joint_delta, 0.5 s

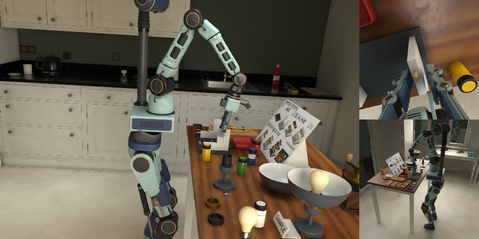R joints 28 20 14 124 -10 48 -5, 344 -103 119, -21 0 -98, -3 -100 0, 28. Torso joints 411. Base. Camera 41 -1599 624, 5 96 -29, 100 -4 6

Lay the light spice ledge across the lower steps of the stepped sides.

R501432513475526588471540
